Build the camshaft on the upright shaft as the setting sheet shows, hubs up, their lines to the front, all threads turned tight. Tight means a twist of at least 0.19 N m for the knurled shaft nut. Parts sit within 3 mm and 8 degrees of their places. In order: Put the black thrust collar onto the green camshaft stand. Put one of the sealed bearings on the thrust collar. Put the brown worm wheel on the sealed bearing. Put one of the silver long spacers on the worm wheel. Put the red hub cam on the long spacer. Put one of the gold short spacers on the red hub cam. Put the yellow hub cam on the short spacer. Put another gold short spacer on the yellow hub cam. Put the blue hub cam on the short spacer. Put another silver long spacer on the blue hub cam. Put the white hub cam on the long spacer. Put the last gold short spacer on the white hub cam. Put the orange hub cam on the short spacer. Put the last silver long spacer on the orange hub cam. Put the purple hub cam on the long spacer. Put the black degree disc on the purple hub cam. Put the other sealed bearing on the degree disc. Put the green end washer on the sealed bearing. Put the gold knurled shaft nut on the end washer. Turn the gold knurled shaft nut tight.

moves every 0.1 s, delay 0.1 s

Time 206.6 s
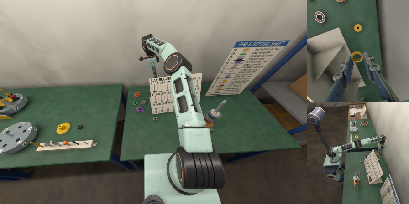C551 R501626428516599502490499600028e525555346

R525453490499500506500
R533457493
R537460494499500499500
R536459490499500495500
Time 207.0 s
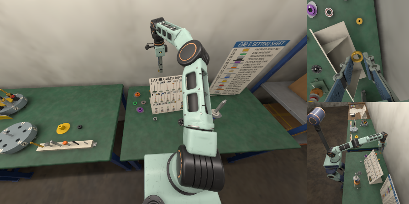C551 R516605425512599502490500600028e535544341

R530459485500500493500
R521461483500500494500e503473483
R513466484500500495500e500478485
R506474488e499486490
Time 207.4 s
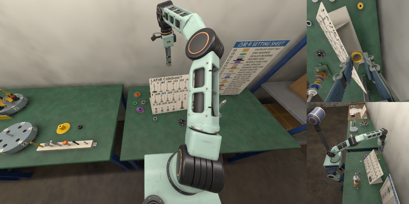C551 R524589418520598502490500599028e538533334

R503483493
R502492497
hold
hold
